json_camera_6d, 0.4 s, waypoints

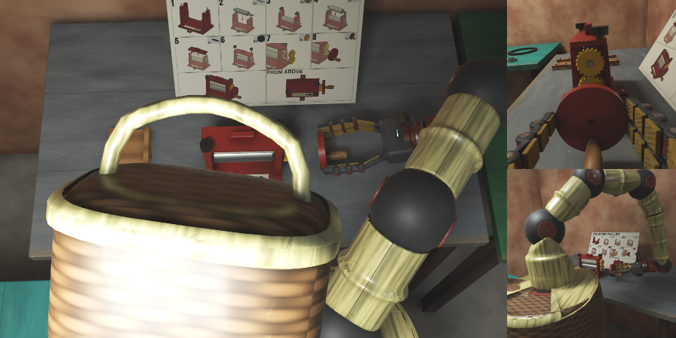R 164 -41 1474, -97 15 21, -5 -90 42, 82. Base. Camera 1414, 0 -39 -92
{"arm": {"position": [0.164, -0.041, 1.474], "rotation": [-0.249, -0.400, -0.882, -0.049, -0.904, 0.424], "gripper": 0.082}, "base": [0.000, 0.000, 0.000]}

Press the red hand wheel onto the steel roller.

{"arm": {"position": [0.148, -0.042, 1.473], "rotation": [-0.096, -0.384, -0.918, -0.039, -0.921, 0.389], "gripper": 0.072}, "base": [0.000, 0.000, 0.000]}
